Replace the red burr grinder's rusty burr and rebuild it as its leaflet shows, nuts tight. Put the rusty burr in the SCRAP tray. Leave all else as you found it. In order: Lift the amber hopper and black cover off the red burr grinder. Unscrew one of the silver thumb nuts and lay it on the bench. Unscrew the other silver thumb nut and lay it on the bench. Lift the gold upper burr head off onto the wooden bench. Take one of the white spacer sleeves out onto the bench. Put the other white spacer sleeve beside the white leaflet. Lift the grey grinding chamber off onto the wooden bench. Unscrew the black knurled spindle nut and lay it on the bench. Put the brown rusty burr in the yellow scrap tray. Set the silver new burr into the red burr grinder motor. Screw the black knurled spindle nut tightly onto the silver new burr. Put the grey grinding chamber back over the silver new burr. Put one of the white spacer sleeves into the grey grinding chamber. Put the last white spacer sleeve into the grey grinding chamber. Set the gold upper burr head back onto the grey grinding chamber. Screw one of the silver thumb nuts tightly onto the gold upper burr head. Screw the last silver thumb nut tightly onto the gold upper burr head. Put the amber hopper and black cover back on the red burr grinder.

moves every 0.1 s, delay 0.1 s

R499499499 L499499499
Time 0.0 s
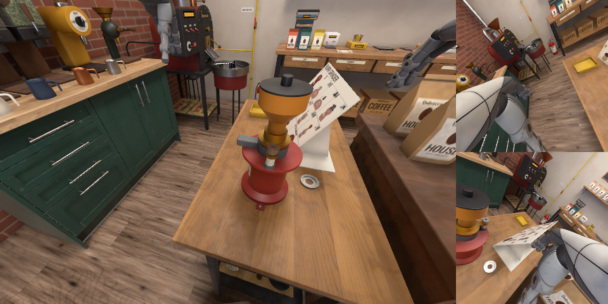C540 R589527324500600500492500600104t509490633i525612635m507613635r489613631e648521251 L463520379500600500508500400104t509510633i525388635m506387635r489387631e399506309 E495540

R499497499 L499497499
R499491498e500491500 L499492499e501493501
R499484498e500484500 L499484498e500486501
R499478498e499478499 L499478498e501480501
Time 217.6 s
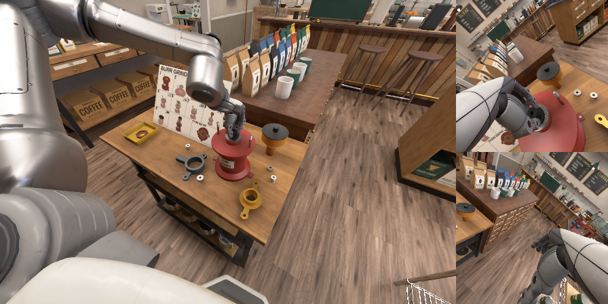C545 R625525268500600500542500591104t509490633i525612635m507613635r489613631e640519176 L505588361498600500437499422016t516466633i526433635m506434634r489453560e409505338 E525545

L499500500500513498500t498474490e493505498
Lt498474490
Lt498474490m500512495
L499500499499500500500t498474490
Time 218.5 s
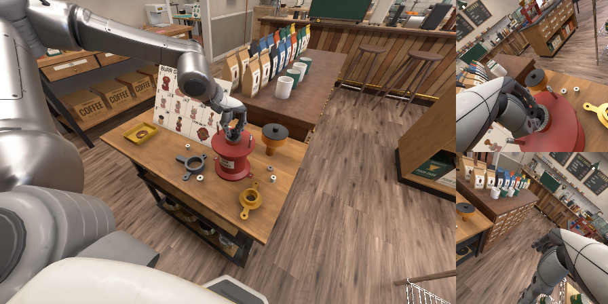C545 R625525268500600500542500591104t509490633i525612635m507613635r489613631e640519176 L505588362500600500419500441017t516467634i526433635m506434635r489453560e403508337 E525545

hold
L499499499500494500500i500499500m500499500
L499498499500482500500t500500499i500499500m500499500
L500496498500467500500t499504500i500496500m500496500e520492508
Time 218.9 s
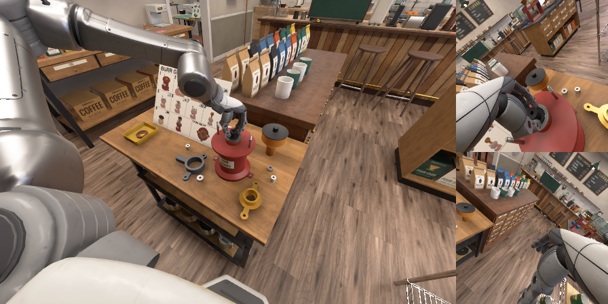C545 R625525268500600500542500591104t509490633i525612635m507613635r489613631e640519176 L505588362500600500424500435021t515468634i526431635m506432635r489453560e405507337 E525545

L501494498500453500500i500496499m500496499e535491514
L501495499501445501500t500503500e550487518
L501497500501443501500i500499500m500498500r500501503e561486518
L501498500501443501500r500501505
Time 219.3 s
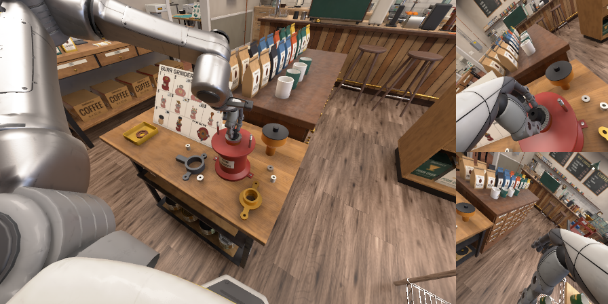C545 R625524268500600500542500591104t509490633i525612635m507613635r489613631e640519176 L505587361501600499475499403028t515472634i526427635m506428634r489453560e417503342 E525545

L501499500501443502500t500500501i499499501r500501506e564492512
L500499499500442502500m501499501r500501506e559495508
L499498499500442502500r500502505
L499499500500443501500r500502504
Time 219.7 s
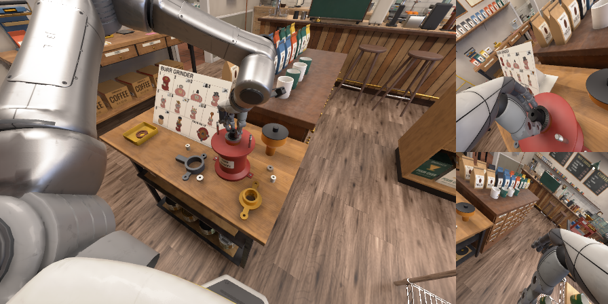C545 R625525268500600500542500591104t509490633i525612635m507613635r489613631e640519176 L505586361501600500566499425030t515472634i525426636m507426635r489455568e446501347 E525545

L499500500500443501500e531509505
L498500500499443501500e528501500
L499499500499442500500e518504501
L499498500500443500500
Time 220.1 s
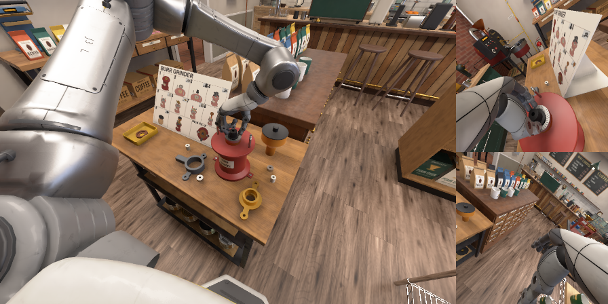C545 R625525268500600500542500591104t509490633i525612635m507613635r489613631e640519176 L505587361500600500600500491030t515472634i525426636m507426636r489456571e455502348 E525545

L498499501500443500500
L497500501499442499500e485515508
L498500500499442499500
L498499500500443499500
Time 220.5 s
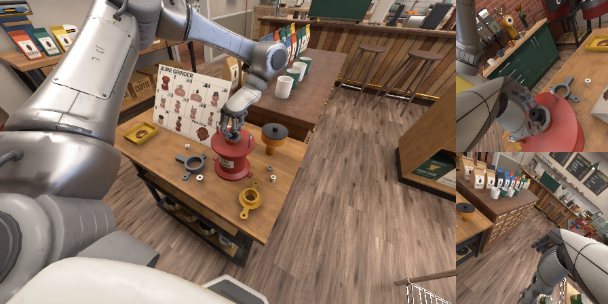C545 R625525268500600500542500591104t509490633i525612635m507613635r489613631e640519176 L505586362499600500571500570030t515472634i525426636m507426636r489456571e452508350 E525545

L498499500500443499500
L498499500500442498500
L497498500500442498500
L497498499499442498500
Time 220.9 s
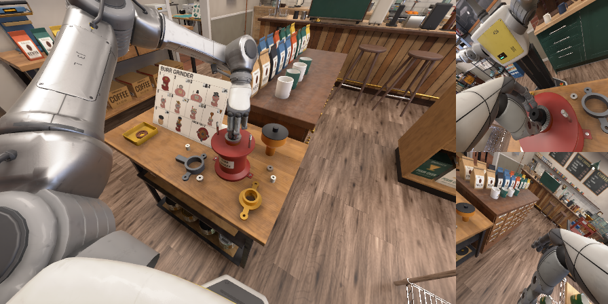C545 R625525268500600500542500591104t509490633i525612635m507613635r489613631e640520176 L505587362499600501482499598030t515472634i525426636m507426636r489456571e431510349 E525545

L498499499500442498500
L498498499500442498500
L498498499500442498500
L499499499501447498500e467493479
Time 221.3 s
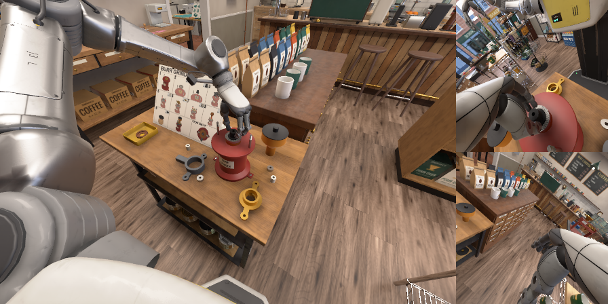C545 R625525268500600500542500591104t509490633i525612635m507613635r489613631e640520176 L504587362498600500413498549030t515472634i525426636m507426636r489456571e411507340 E525545

L499502499501457498500e478497485
L500503499501471498500e488499492
L500501500500486498500
hold
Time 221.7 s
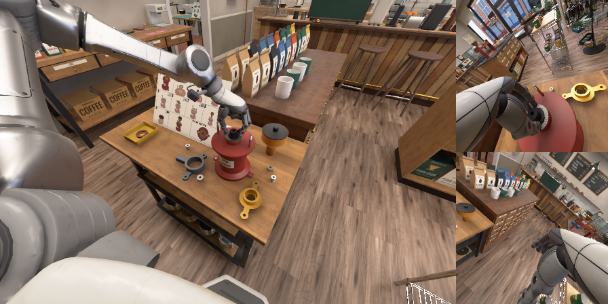C545 R625524268500600500542500591104t509490633i525612635m507613635r489613631e640519176 L505587362499600500400499498030t515472634i525426636m507426636r489456571e405505336 E525545

hold
hold
Lt501496500i500504500m500504500
Lt501495500i500506500m500506500
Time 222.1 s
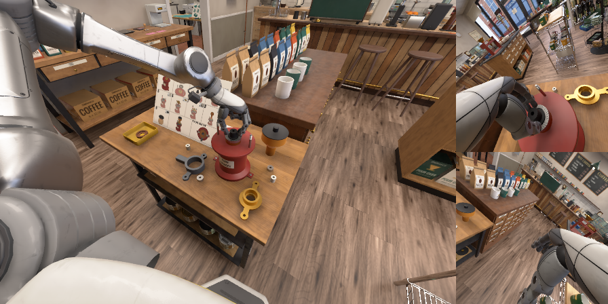C545 R625525268500600500542500591104t509490633i525612635m507613635r489613631e640519176 L505588362500600500400500495030t515472634i525426636m507426636r489456571e405505336 E525545

Lt501495500i500506500m500506500
Lt501496500i500506500m500506500
Lt500499500i500502500m500501500
L499500499t501488497i499506498m499506497r500500499
Lt503475491i498512495m499512494r500500497
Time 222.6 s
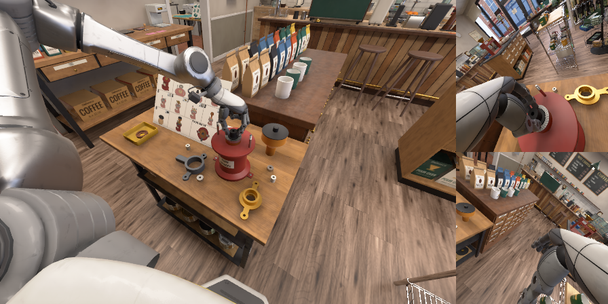C545 R625525268500600500542500591104t509490633i525612635m507613635r489613631e640519176 L505588362500600500400500495019t515468635i526432636m507432636r489456571e404505336 E525545

Lt504465485i497517493m499517492
L499499499501506500500t504466485r500500497
L499499499501519500500t504466485i497518493r500500497
L499499500500534500500t503467485r500500497
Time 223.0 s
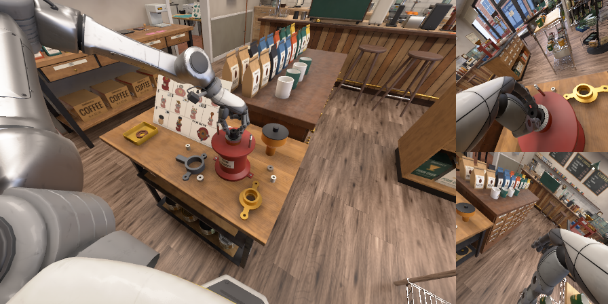C545 R625525268500600500542500591104t509490633i525612635m507613635r489613631e640519176 L505588362500600501400500508016t516465634i525433635m506433635r489456567e404508338 E525545

L499500500499547501500t503467485r500500497
L500500500500554500500t503467486r500499497e535517525
L500500500500557500500t503468486m500517492r500499497
L500499500500557500500t503468486
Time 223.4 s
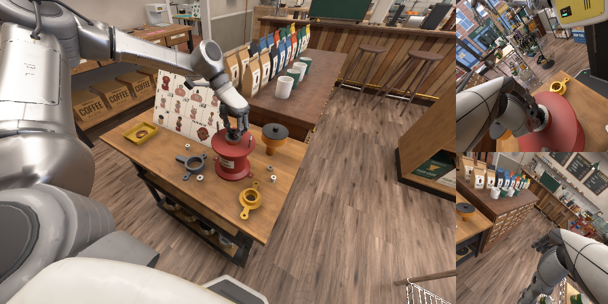C545 R625525268500600500542500591104t509490633i525612635m507613635r489613631e640519176 L505588362501600500427500568016t516465634i525432635m506433635r489456563e412515344 E525545

L500500500500557501500t503468486m499517492r500499498
L500500499501557501500t503468486e555502515
L500500499501558501500t503467486r500499499
L500500499501558502500t503467486r500499499
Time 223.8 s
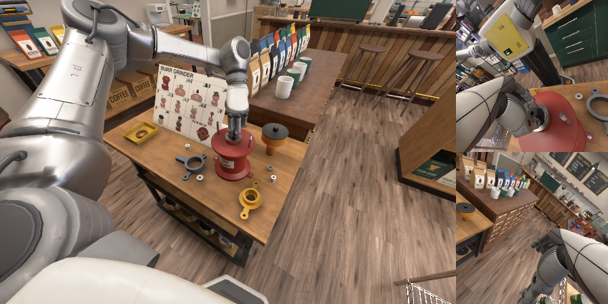C545 R625524268500600500542500591104t509490633i525612635m507613635r489613631e640519176 L505588362502600500504500600016t516465634i525433635m506433635r489455561e432518352 E525545

L500499499501557502500t503467485
L500499499502557501500t503467485e537484497
L500500499502557501500t502467486e534472491
L500499499502558501500t502468486e528467487
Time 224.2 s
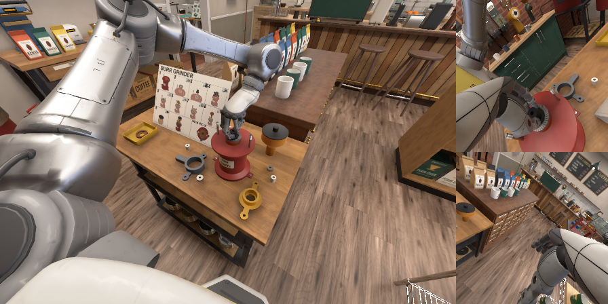C545 R625525268500600500542500591104t509490633i525612635m507613635r489613631e640519176 L505588362502600499579499561016t516465634i525433635m506433635r489454560e449515353 E525545

L499499499501558501500t502468486
L499499499501557501500t502468486e504479490
L499499499501557500500t502468486
L499499499501558500500t502468486
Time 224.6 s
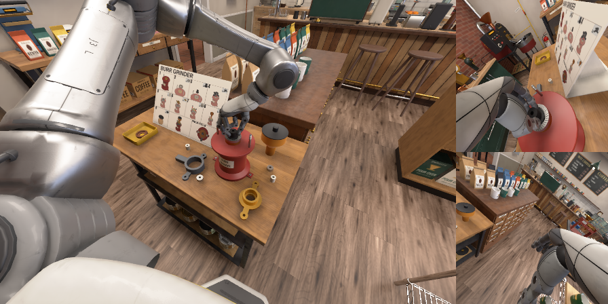C545 R625524268500600500542500591104t509490633i525612635m507613635r489613631e640519176 L505588362500600499598500479016t516465634i525433635m506433635r489454560e454503349 E525545

L499499499501557500500t502468486e476486493
L499499499501557499500t502468486
L499499500501558499500t501467486
L499499500500558499500t501468486
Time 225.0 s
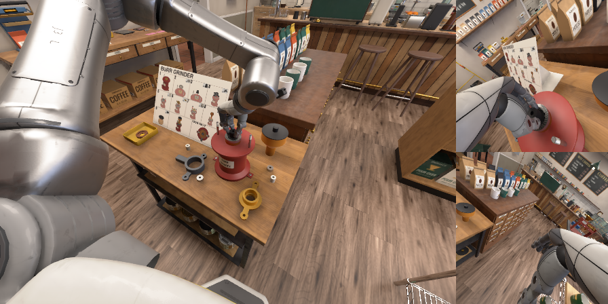C545 R625525268500600500542500591104t509490633i525612635m507613635r489613631e640519176 L505588362499600500537500407016t516465634i525433635m506434635r489454560e438498345 E525545

L499500500500557499500t501467486
L499500500500556499500t501467486
L498500499500555499500t501467486m500516493
L498500499500552499500t501467486e453516485
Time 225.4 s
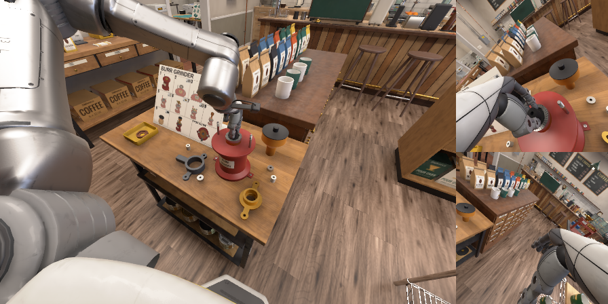C545 R625525268500600500542500591104t509490633i525612635m507613635r489613631e640519176 L505588361499600500464499407016t516466634i525433635m506434635r489454560e420501342 E525545

L499500499500543499500t501467486
L499499500499530498500t501467486
L499499500499514498500t500467486
Lt500467486
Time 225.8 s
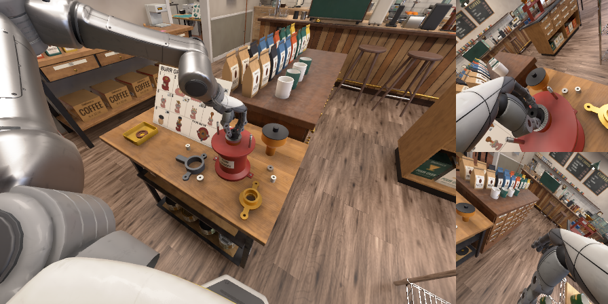C545 R625525268500600500542500591104t509490633i525612635m507613635r489613631e640519176 L505588361499600500420499441016t516466634i525433635m506434635r489454560e404507337 E525545

Lt500467486
Lt500467486
Lt499479493i499511497m500510496
Lt500496499i500502499m500502499
Lt500501500i500499500m500499500
hold
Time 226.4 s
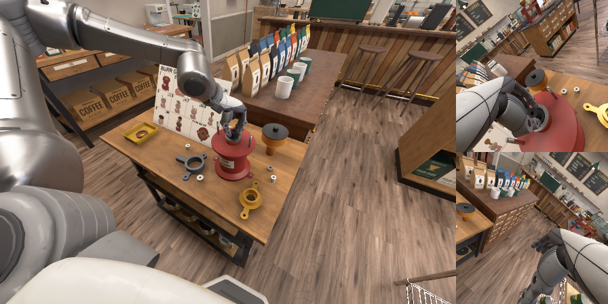C545 R625525268500600500542500591104t509490633i525612635m507613635r489613631e640519176 L505588362500600500419500441017t516467634i526433635m506433635r489454560e403508336 E525545

L499499499500495500500i499499500m500499500
L499497499500483500500t500500499
L500496498500469501500t500503500i500496500m500496500
L500495498500455501500t499506500i500494500m500494500r500502504e534489513
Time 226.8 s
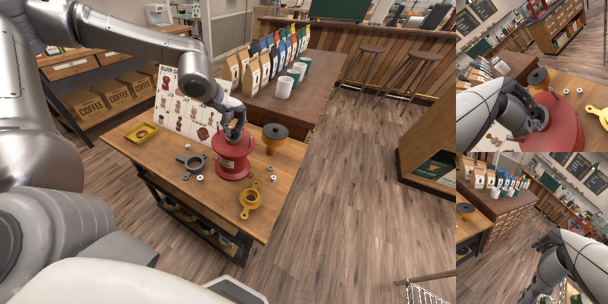C545 R625525268500600500542500591104t509490633i525612635m507613635r489613631e640519176 L505588361500600499431499428022t515468634i525430636m506431636r489454560e407505337 E525545

L501495499501445500500t499505500i500494499m501494499r500501506
L501497500501442500500t500502500i500498500m501498500r500501506
L501499500501442501500i500501500r500501506e565489516
L500500500500443502500r500501505
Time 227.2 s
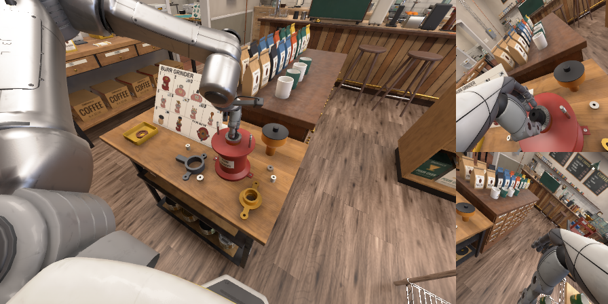C545 R625525268500600500542500591104t509490633i525612635m507613635r489613631e640519176 L505586361502600499494499400032t515473634i525424635m506425635r489455566e422502343 E525545

L500499499500443502500r500501504e559495508
L499499499500443502500
L499499500500443502500
L498501500500442501500e533511507
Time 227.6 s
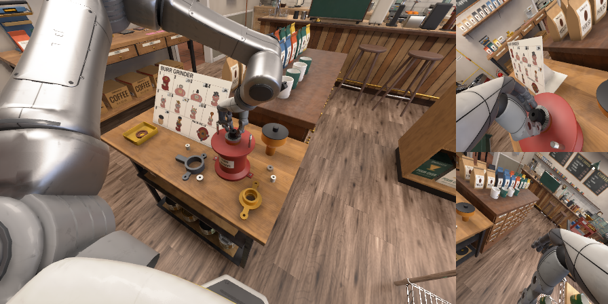C545 R625525268500600500542500591104t509490633i525612635m507613635r489613631e640519176 L505586362501600500572499431031t515473634i525426635m507426635r489457571e445500347 E525545

L498501500499443501500e524510505
L499499500499443501500
L498500500500443500500
L498500500500443500500e493516507
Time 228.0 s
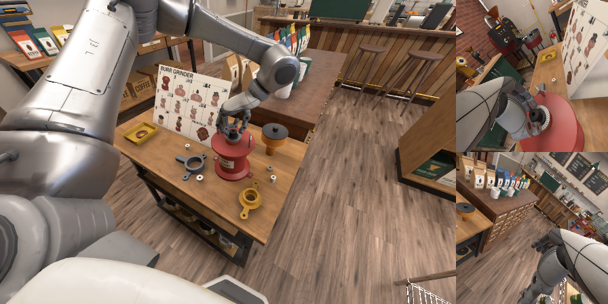C545 R625525268500600500542500591104t509490633i525612635m507613635r489613631e640519176 L505586362500600500599500511031t515473634i525426635m507426635r489457571e455505349 E525545

L497500500499443500500
L498500500499442499500
L497500500500442499500e469509502
L497499500500443499500
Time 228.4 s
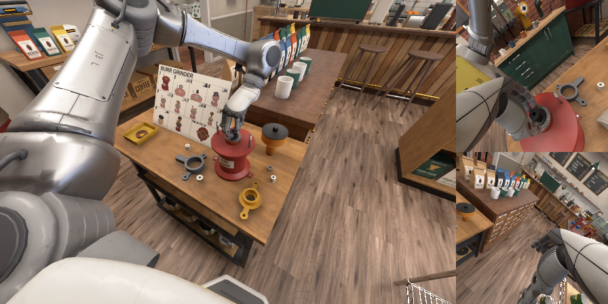C545 R625525268500600500542500591104t509490633i525612635m507613635r489613631e640519176 L505586362499600501547500588031t515473634i525426635m507426635r489457571e445511352 E525545

L498499499499442498500
L497500499499442498500e452500491
L497499500500442498500
L498498499500442498500
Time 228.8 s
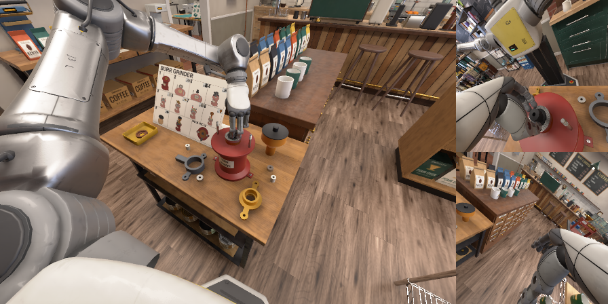C545 R625524268500600500542500591104t509490633i525612635m507613635r489613631e640519176 L505586362499600501473499596031t515473634i525426635m507426635r489457571e431511349 E525545

L498498499500443498500
L498499499500443498500
L498500499500446498500
L499503498500455498500e478492484
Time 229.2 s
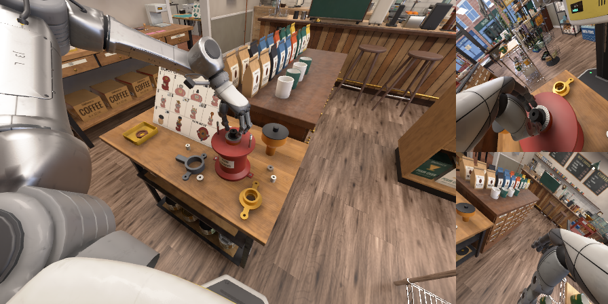C545 R625524268500600500542500591104t509490633i525612635m507613635r489613631e640519176 L505586362498600500406498533031t515473634i525426635m507426635r489457571e408505338 E525545

L500504498501469498500e486497491
L500502499501485499500e495500497
hold
L499499500
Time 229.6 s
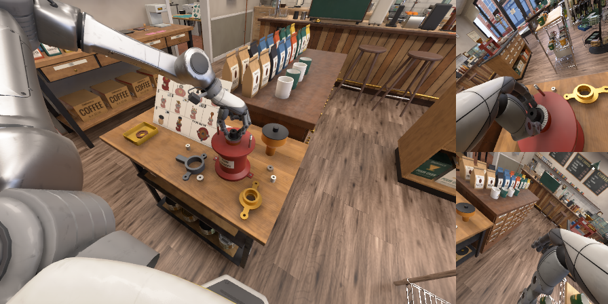C545 R625525268500600500542500591104t509490633i525612635m507613635r489613631e640519176 L505588362500600500400500495031t515473634i525426635m507426635r489457571e405505336 E525545

L499499499500500499500
L499499499
hold
Lt500498500i501502500m500503500
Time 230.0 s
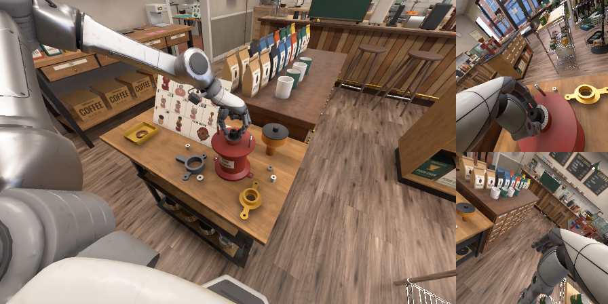C545 R625525268500600500542500591104t509490633i525612635m507613635r489613631e640519176 L505588362500600500400500495031t515473634i525426635m507426635r489457571e405505336 E525545

Lt501496500i501504500m500505500
Li500504500m500505500
Lt501496500i500504500m500505500
Li500504500m500505500
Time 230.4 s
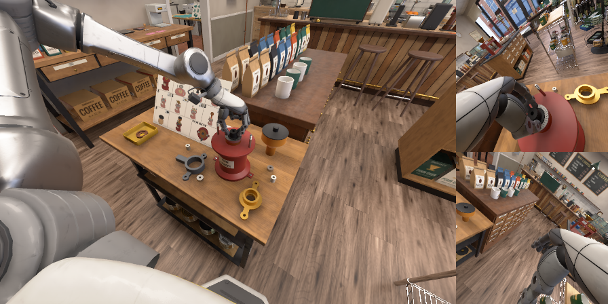C545 R625525268500600500542500591104t509490633i525612635m507613635r489613631e640519176 L505588362500600500400500495023t515469634i526430635m507431636r489457571e405505336 E525545

Lt500501500i500504500m500501499
Lt500498500i500501500m500503499
Lt501484496i499507498m500509497r500500498
Lt503474491i498511496m500513495r500500497
Lt502476491r500500497
L499499499500505500500t502476491i498512496m499514494r500500497
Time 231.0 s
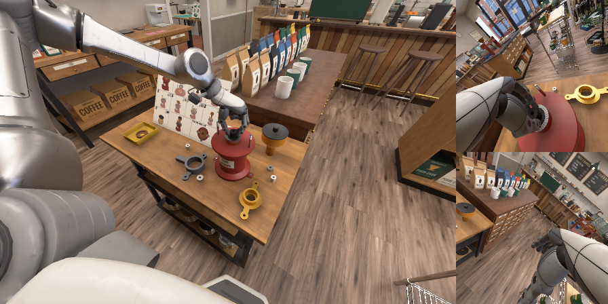C545 R625525268500600500542500591104t509490633i525612635m507613635r489613631e640519176 L505588362500600500400500495018t516467634i526433635m507433636r489457569e405505336 E525545

L499499499500518501500t502477492r500500497
L499499499500532501500t502477492r500500497
L499500500500545500500t502475491i498513496r500500497
L499500500500554500500t503471489i497514495m500516493r500499497e532519525
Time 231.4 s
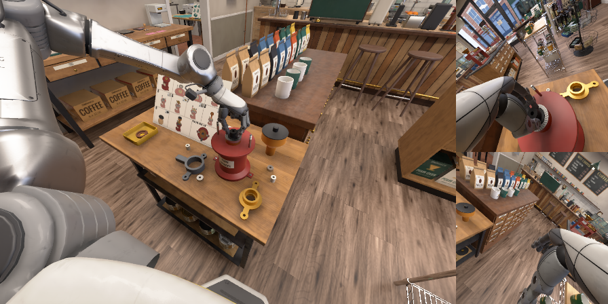C545 R625525268500600500542500591104t509490633i525612635m507613635r489613631e640519176 L505588362499600500402499521017t516466634i526433635m506434636r489457566e406510339 E525545

L499500500500557500500t503468487i497516494m500517492r500499497
L499500500500557500500t503467486i497517494m499518491
L499500500500557501500t503467486r500499498e554507520
L499500500500557501500t503467486
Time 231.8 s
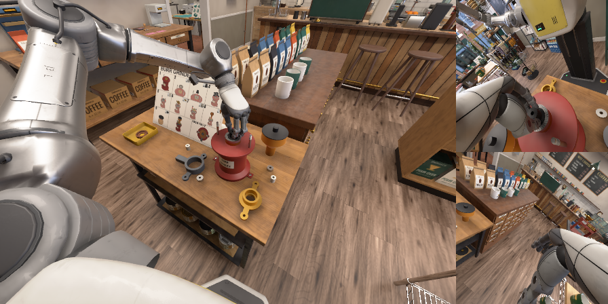C545 R625525268500600500542500591104t509490633i525612635m507613635r489613631e640519176 L504588362501600500451500587016t516466634i526433635m507433636r489456562e421518349 E525545

L500500500501557501500t503468486r500498499
L500500499501557501500t503467486e549496506
L500499499502558502500t503467486
L500499499502558502500t503467486
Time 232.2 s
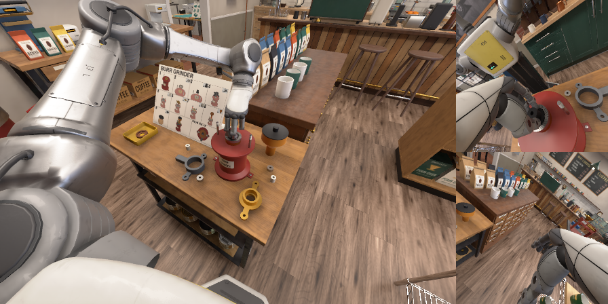C545 R625525268500600500542500591104t509490633i525612635m507613635r489613631e640519176 L505588362502600499534500594016t516466634i526433635m505434635r489454560e441518354 E525545

L500500499502557501500t503467486e533477493
L500500499502557500500t503467486e529464486
L499499499502557500500t503467486
L499499499501557501500t503467486e505478490
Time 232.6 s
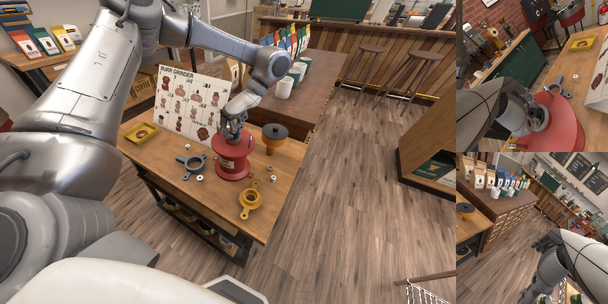C545 R625525268500600500542500591104t509490633i525612635m507613635r489613631e640519176 L505588362501600499594499534016t516466634i526433635m505434635r489453560e454508351 E525545

L499500499501558501500t503467486i496517493m500517492
L499500499501558500500t503467486
L499499499501557499500t503467486e476485492
L499499499501557499500t502468486e465492494
